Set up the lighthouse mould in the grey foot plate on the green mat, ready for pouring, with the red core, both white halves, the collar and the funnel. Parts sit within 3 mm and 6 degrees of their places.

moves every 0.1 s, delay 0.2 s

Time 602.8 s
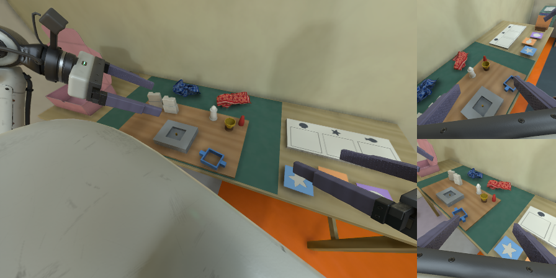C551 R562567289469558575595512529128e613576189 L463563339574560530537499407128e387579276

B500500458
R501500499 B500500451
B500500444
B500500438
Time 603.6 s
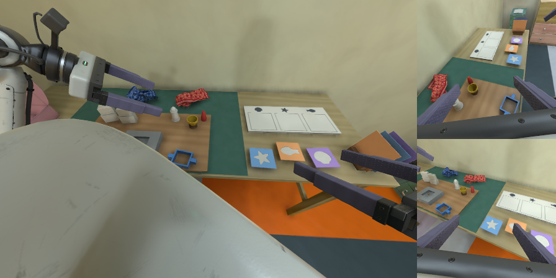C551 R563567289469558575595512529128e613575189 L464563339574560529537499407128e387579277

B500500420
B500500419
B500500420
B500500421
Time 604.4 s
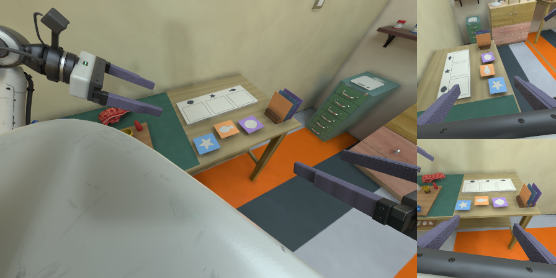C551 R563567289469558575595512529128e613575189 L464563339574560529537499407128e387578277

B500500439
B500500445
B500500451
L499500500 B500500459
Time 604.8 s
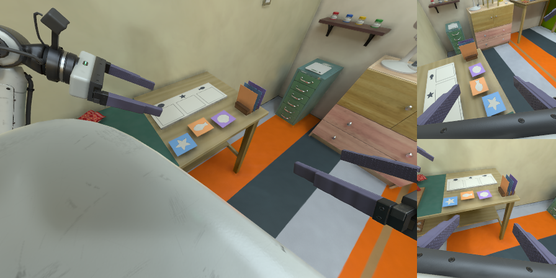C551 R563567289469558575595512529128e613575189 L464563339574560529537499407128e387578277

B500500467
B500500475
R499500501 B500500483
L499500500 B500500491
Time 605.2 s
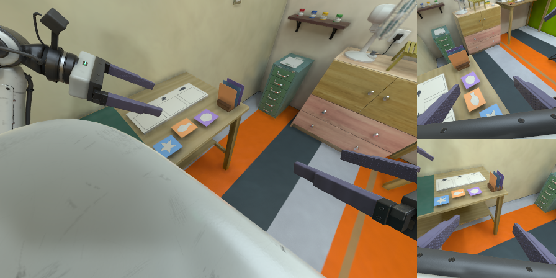C551 R563567289469558575595512529128e613575189 L463563339574560530537499407128e387579276

B497500498
B487500500
B475500500
B463500500
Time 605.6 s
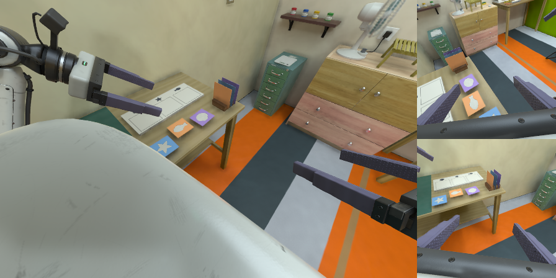C551 R562567289469559575595513529128e613575189 L463563339574560529537499407128e387579276

B453500500
B445500500
L499499499 B440500500
B438500500
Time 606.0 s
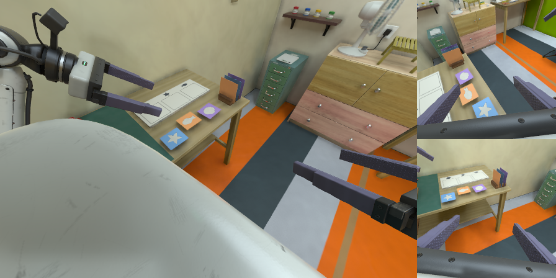C551 R562567289469558575595513529128e613575189 L463563339574560529537499407128e387579276

B438500500
B440500500
B444500500
B451500500
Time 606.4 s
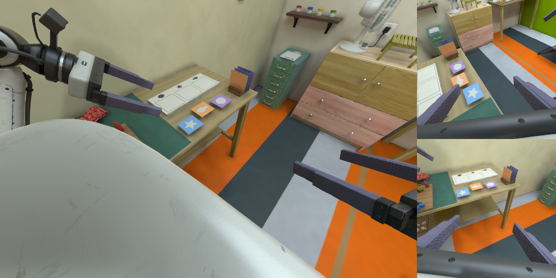C551 R562567289469558575595512529128e613576189 L463563339574560530537499407128e388579276

B461500500
B472500500
B483500500
B494500501
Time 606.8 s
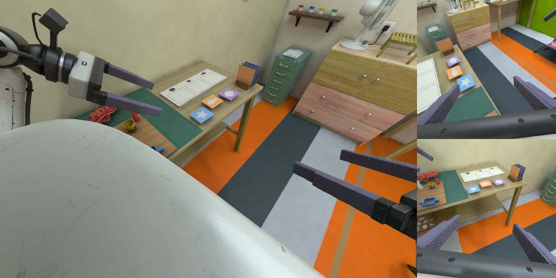C551 R562567289469558575595512529128e614576190 L463563339574560530537500407128e388579277

B500500505
B501500513
B500500521
B500500529
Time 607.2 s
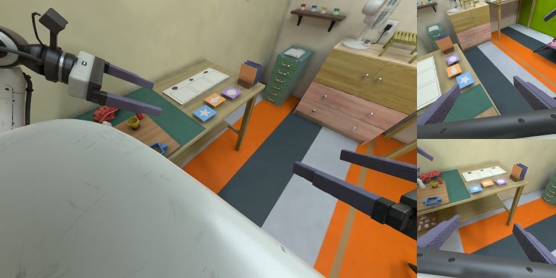C551 R562567289469558575595512529128e613575189 L463563339574560530537499407128e387579276

L499500500 B500500536
R500500501 B500500543
B499500550
R499500500 B499500556
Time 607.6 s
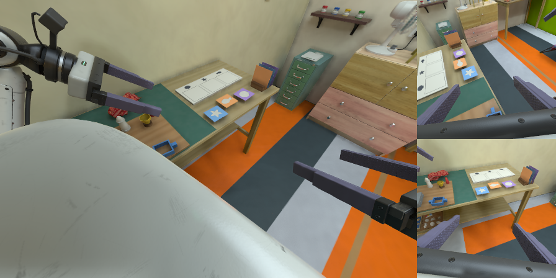C551 R562567289469558575595512529128e613576189 L463563339574560530537499407128e387579276

B500500562
L500500500 B500500567
B500500571
L499500499 B500500574
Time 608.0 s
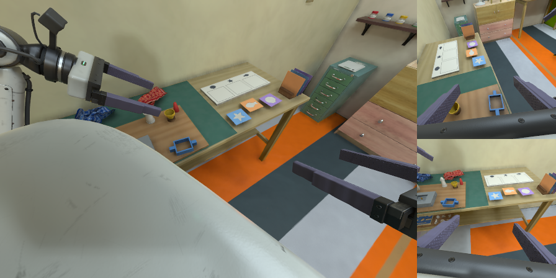C551 R562567289469558575595513529128e613576190 L463563339574560530538499407128e387579276

R500500500 B500500577
B500500579
B500500581
B500500581
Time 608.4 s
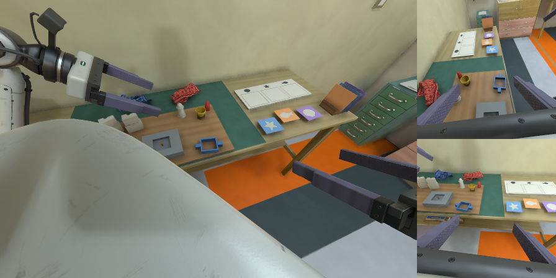C551 R562567290469559575595512529128e613576190 L463563339574560530537499407128e388579276

B500500581
B500500579
B500500577
B500500575
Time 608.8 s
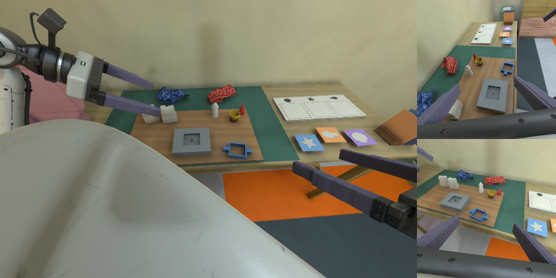C551 R562567290469559575595512529128e613576190 L463563339574560530537499407128e388579276

B500500572
B500500567
B500500562
B500500557
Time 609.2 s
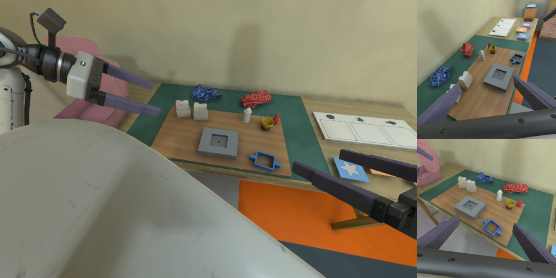C551 R562567290469559575595512529128e613576190 L463563339574560530537499407128e388579276

B500500551
B500500544
L501500500 B500500537
B500500530
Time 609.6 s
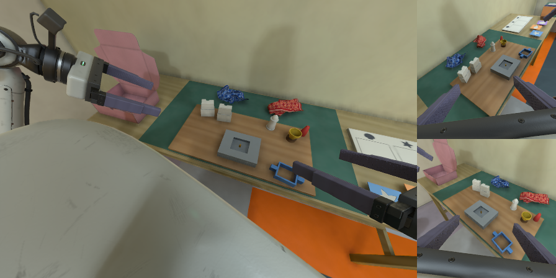C551 R562567290469559575595512529128e613576190 L463563339574560530537499407128e388579276

B500500522
L501500501 B500500514
R501500499 B500500506
hold
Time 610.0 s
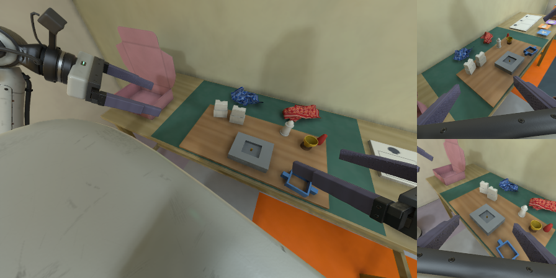C551 R562567290469559575595512529128e613576190 L463563339574560530537499407128e388579276

hold
hold
R505502504500499500460
R511506509500499499460
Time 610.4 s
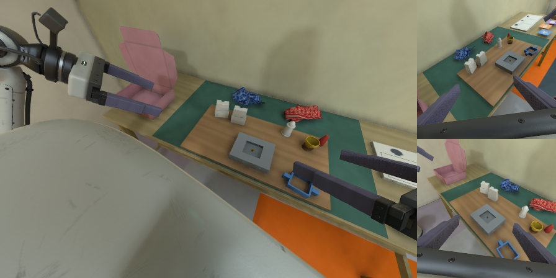C551 R562567289469558575595512529128e613575189 L463563339574560530537499407128e387579276

R521511518501498499460
R529516526501497499500
R536520530501498499460
R539521531502499498460
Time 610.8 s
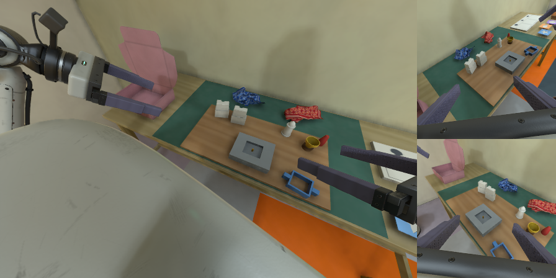C551 R571572297467558574594511533104e613577189 L463563339574560530537499407128e387579276

R540522531502500498460
R541523530502502498480
R541524530503503498500
R541525530503503498500
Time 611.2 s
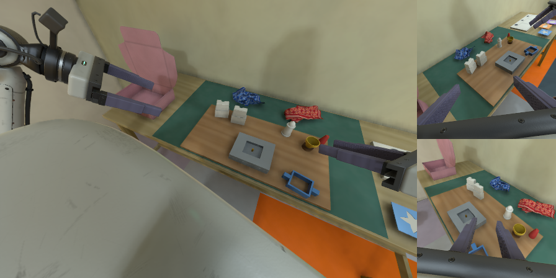C551 R588582310468557575594508534045e611579194 L463563339574560530537499407128e387579276

R541525530502504498500
R542525529503505498500
R541525529503505498500
R540526530503505498500
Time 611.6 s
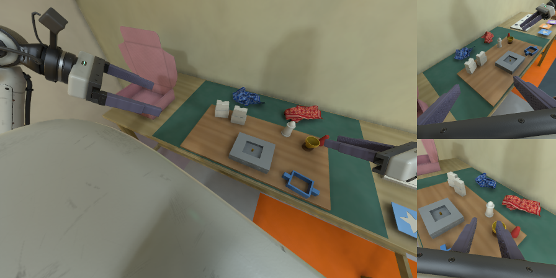C551 R607593324473555579595505529045e609581201 L463563339574560530538499407128e387579276

R537525530503506498500
R531524527503507498500
R521518520502506498500
R512511512502504498500
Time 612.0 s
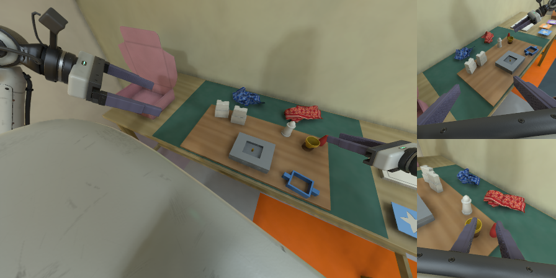C551 R622604336480552583597502522045e606582212 L463563339574560530538499407128e387579276

R505505506
hold
hold
R500499500
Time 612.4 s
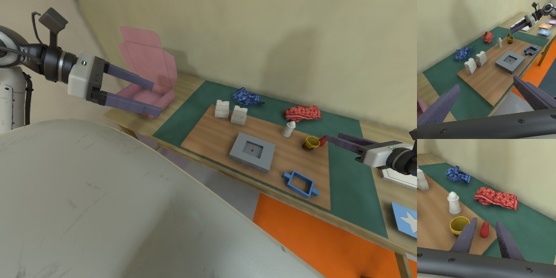C551 R626608339484551585598500519045e605582215 L463563339574560530537499407128e387579276

hold
hold
R500507504500501500500
R499515508
R498522511
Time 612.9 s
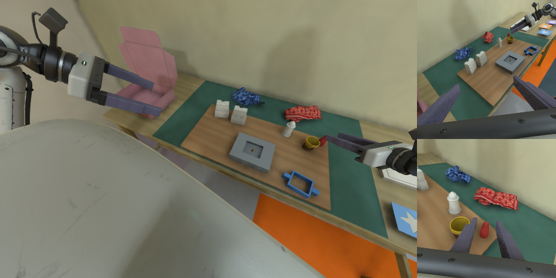C551 R626609340484551585598500518045e604582215 L463563339574560530537499407128e387579276

R498524512
R499519509
R499511505500500500478
R500504502
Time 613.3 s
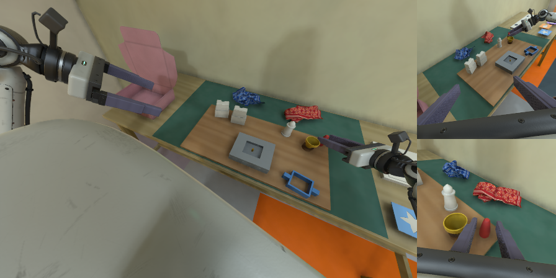C551 R625618345484551585598500518045e601583220 L463563339574560530537499407128e387579276

R500502501
hold
hold
hold
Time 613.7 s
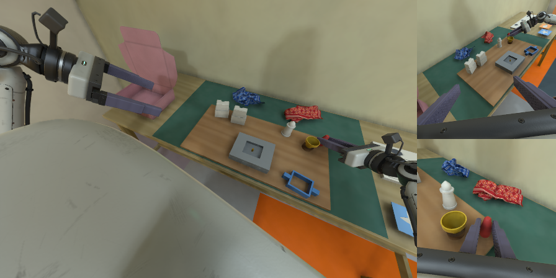C551 R625619345484550585598500518027e601584222 L463563339574560530537499407128e387579276

R500501500500500500496
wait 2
R500496500e499501501
R499489500
R494476501500499500500
R488467501501497500500
R475467500502495500500
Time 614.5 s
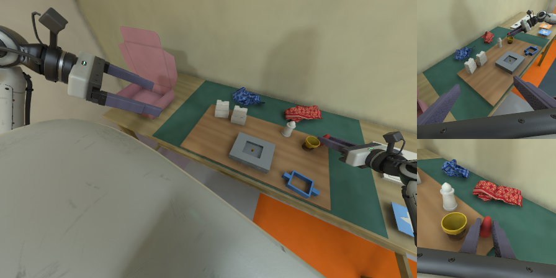C551 R624616345484551585598500518027e601583221 L463563339574560530537499407128e387579276

R462473498501494501500
R453483495501495501500
R449491493501496500500
R447496491500496500500e491514489
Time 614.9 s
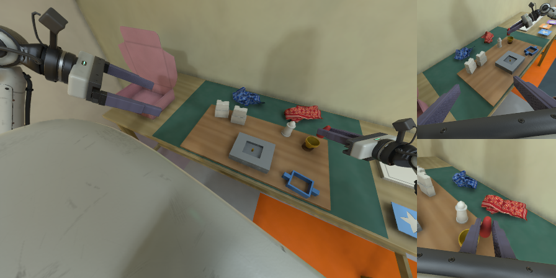C551 R611603345478549584597500525027e602584217 L463563339574560530537499407128e387579276

R447497491500496501500
R446498492500496501500
R447500491500496500500
R447502490499496500500
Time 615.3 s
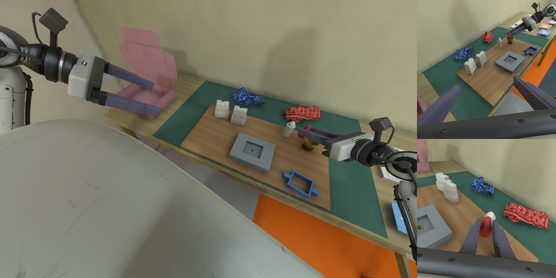C551 R588601341474549583595500530027e598590213 L463563339574560530537499407128e387579276

R447503491499496500500
R448505491500496500500
R450509490500496500500
R458513491499497500500
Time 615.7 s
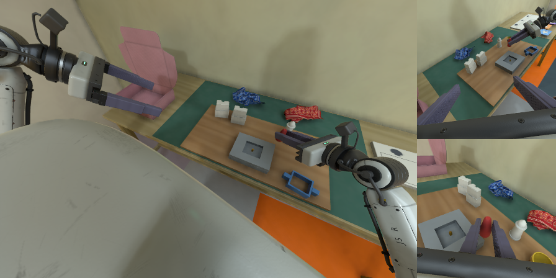C551 R564602337470550581594500535027e592595212 L463563339574560530537499407128e387579276

R468516493499497500500
R480514495
R491510497499498500500
R497505499
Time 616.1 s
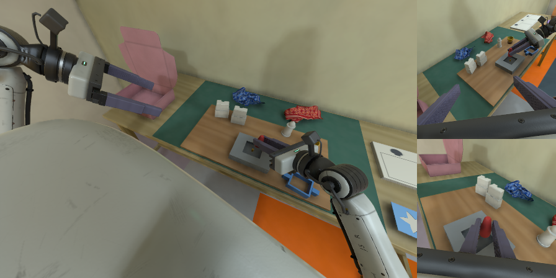C551 R548608333466550579592500539027e586600210 L463563339574560530537499407128e388579276

R500502500500500500500
hold
hold
R500501500
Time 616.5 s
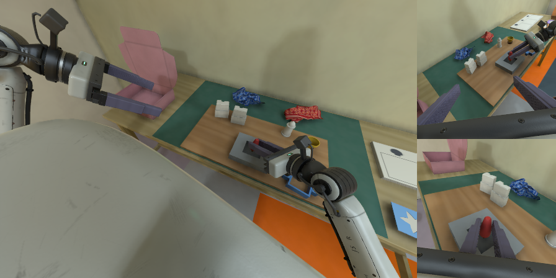C551 R546610333465551579592500540027e586600210 L463563339574560530537499407128e387579276

R500502500
R500503499501500500500
R500504499
R500505500
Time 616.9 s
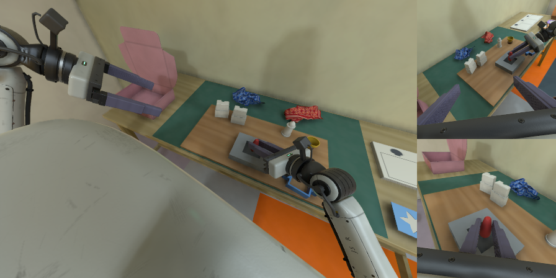C551 R546611333465550579592500540027e586600210 L463563339574560530537499407128e387579276

R500506500
R500507500
R500509500
R500510500
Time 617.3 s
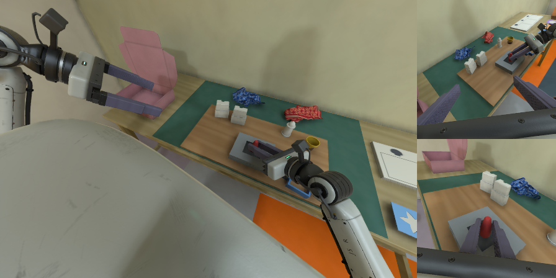C551 R546613333465550580592500540027e586601209 L463563339574560530537499407128e387579276

R500509500
R500507500
hold
hold
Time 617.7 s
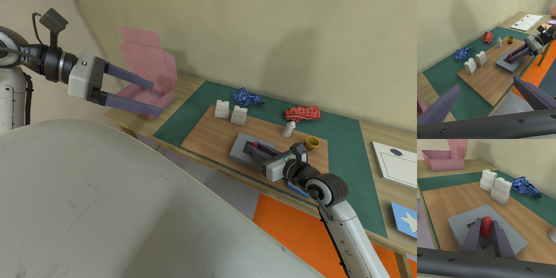C551 R546615333465549580592500540026e585601208 L463563340574560530537499407128e388579277

R501503500
R500502500498500499511
R500501500
hold
R500501500500500500500
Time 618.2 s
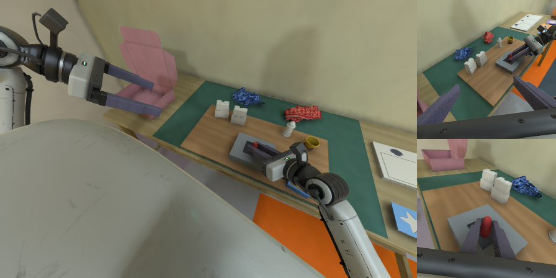C551 R546615333466550579592500540026e585601208 L463563339574560530537499407128e387579276

hold
hold
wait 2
R502493497 L500500500500500500460
R504485493500500500540 L500500500500500500460
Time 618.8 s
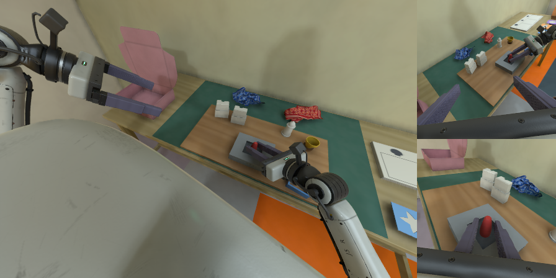C551 R546615333466550579592500540037e585601208 L463563339574560530537499407128e387579276

R509477486499499499540 L500500500500500500460
R516473478498498499540 L500500500500500500460
R527480470497496499540 L500500500500500500460
R535492465496494499538e529482471 L500500500500500500477
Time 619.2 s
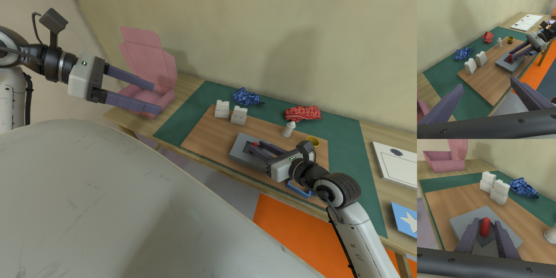C551 R549607328465551579591499541048e591598206 L463563339574560530537499407091e388579276

R539502464496492498500e526481467
R537508466497492498500
R527510475498494499500
R516509485498495500500
